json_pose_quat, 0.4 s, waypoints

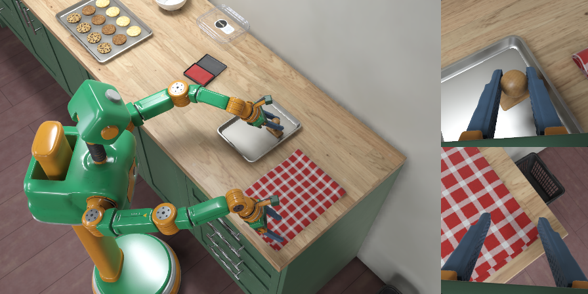R 611 -123 978, 58 5 -81, 9 -100 0, 62. L 603 291 964, 65 27 -71, 36 -93 -2, 30. Camera 519 -808 2439, -6 55 -83, 100 8 -2
{"right": {"position": [0.611, -0.123, 0.978], "rotation": [0.015, -0.951, -0.043, -0.304], "gripper": 0.062}, "left": {"position": [0.603, 0.291, 0.964], "rotation": [0.077, -0.909, -0.166, -0.374], "gripper": 0.030}}

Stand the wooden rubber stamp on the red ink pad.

{"right": {"position": [0.612, -0.123, 0.977]}, "left": {"position": [0.597, 0.295, 0.981], "rotation": [0.075, -0.908, -0.167, -0.376], "gripper": 0.023}}
